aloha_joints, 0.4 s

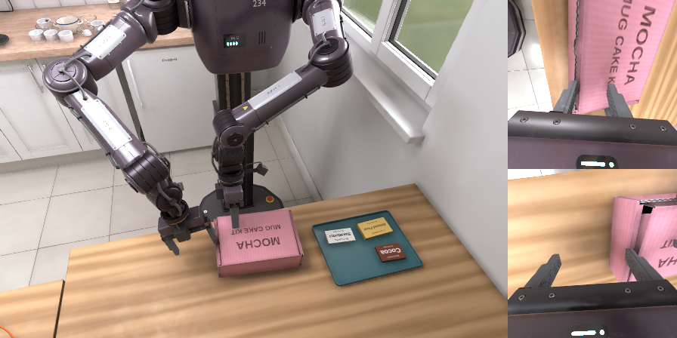R joints 67 51 -91 85 -56 -6 122, 518 -238 68, 13 22 -97, 4 97 22, 100. L joints 83 -11 -115 73 -62 -19 79, 475 -118 94, 34 -3 -94, 94 -8 34, 45. Torso joints 888. Base. Camera 989 -203 849, -66 18 -73, 24 97 2
[1.446, -0.185, -2.003, 1.266, -1.077, -0.337, 1.386, 0.41, 1.161, 0.893, -1.591, 1.483, -0.972, -0.102, 2.136, 0.91, 0.888, 0.000, 0.000, 0.000]

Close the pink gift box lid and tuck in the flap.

[1.457, -0.185, -1.994, 1.258, -1.084, -0.332, 1.381, 0.41, 1.158, 0.869, -1.605, 1.468, -0.979, -0.134, 2.145, 0.91, 0.887, 0.000, 0.000, 0.000]
